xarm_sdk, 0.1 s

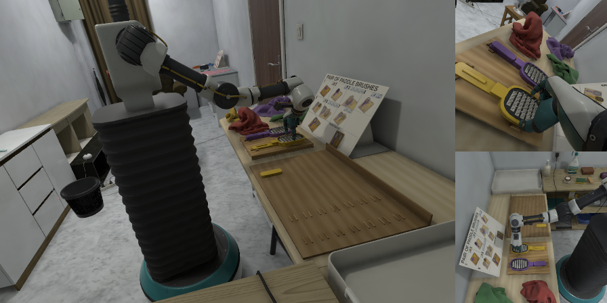R 577 -170 61, -1 0 -100, 19 98 0, 43, tips 14 7 125, 15 87 126, 6 43 74, -10 40 66, -21 39 59. Base. Camera -29 -1102 525, 27 86 -42, 92 -36 -14
arm.set_servo_cartesian([576.9, -170.0, 61.3, 180.0, -0.4, 169.3])
arm.set_gripper_position(383)
arm.move_thumb(14.5, 6.8, 124.6)
arm.move_index(14.7, 86.8, 125.7)
arm.move_middle(6.5, 43.4, 73.9)
arm.move_ring(-9.6, 40.0, 65.6)
arm.move_little(-21.3, 39.4, 59.4)
base.move(0.0, 0.0, 0.0)

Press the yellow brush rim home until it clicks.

arm.set_servo_cartesian([576.6, -169.5, 55.2, 180.0, -0.1, 169.2])
arm.move_thumb(14.5, 6.9, 124.6)
arm.move_index(14.7, 87.0, 125.7)
arm.move_middle(6.5, 43.4, 74.0)
arm.move_ring(-9.7, 40.0, 65.6)
arm.move_little(-20.9, 39.5, 58.8)
base.move(0.0, 0.1, 0.0)
